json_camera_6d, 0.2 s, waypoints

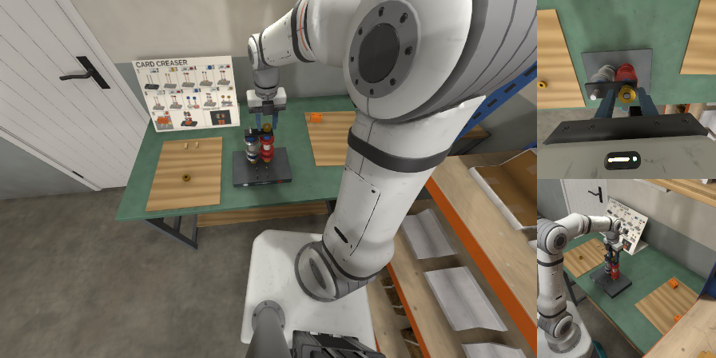R -6 -181 611, 1 53 85, 99 -12 7, 41. Base. Camera 646, 0 -53 -85
{"arm": {"position": [-0.006, -0.181, 0.611], "rotation": [-0.142, -0.837, 0.528, 0.990, -0.124, 0.071], "gripper": 0.041}, "base": [0.000, 0.000, 0.000]}

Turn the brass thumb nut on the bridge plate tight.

{"arm": {"position": [-0.006, -0.181, 0.612], "rotation": [-0.061, -0.844, 0.533, 0.998, -0.054, 0.028], "gripper": 0.001}, "base": [0.000, 0.000, 0.000]}
